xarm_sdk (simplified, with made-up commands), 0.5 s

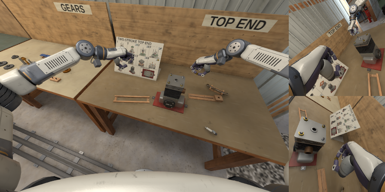R 639 -323 222, 1 1 -100, 72 69 2, 2, tips 18 34 106, 18 58 108, 6 44 64, -10 42 58, -22 41 52. L 639 84 292, 22 -45 -87, -39 77 -50, 10, tips 18 -29 106, 18 -65 108, 6 -44 74, -10 -40 66, -21 -39 59. Base. Head 0 50. Camera 126 0 633, 64 0 -77, 0 -100 0
right.set_servo_cartesian([639.4, -322.8, 222.2, 179.1, 0.3, 134.0])
right.set_gripper_position(19)
right.move_thumb(18.0, 33.7, 106.1)
right.move_index(18.4, 57.5, 107.9)
right.move_middle(6.2, 44.3, 64.4)
right.move_ring(-10.3, 41.6, 57.6)
right.move_little(-21.8, 41.3, 52.0)
left.set_servo_cartesian([639.1, 84.3, 292.0, -150.1, 0.0, -153.4])
left.set_gripper_position(91)
left.move_thumb(17.5, -28.9, 106.3)
left.move_index(17.7, -64.7, 107.8)
left.move_middle(6.5, -43.8, 74.0)
left.move_ring(-10.2, -40.4, 65.9)
left.move_little(-21.2, -38.8, 59.3)
base.move(0.0, 0.0, 0.0)
head.move(0.0, 50.4)

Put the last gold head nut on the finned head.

right.set_servo_cartesian([622.7, -254.5, 246.6, 179.2, 0.1, 170.1])
right.set_gripper_position(0)
right.move_thumb(17.9, 36.2, 104.8)
right.move_index(19.2, 53.1, 105.4)
right.move_middle(6.2, 44.4, 64.4)
right.move_ring(-10.5, 41.8, 57.5)
right.move_little(-21.1, 40.5, 52.5)
left.set_servo_cartesian([639.3, 84.3, 291.9, -150.1, 0.0, -153.4])
left.set_gripper_position(93)
left.move_thumb(17.9, -28.5, 106.0)
left.move_middle(5.7, -43.8, 73.7)
left.move_ring(-10.3, -40.4, 65.9)
left.move_little(-20.7, -38.8, 59.1)
head.move(-0.1, 50.4)
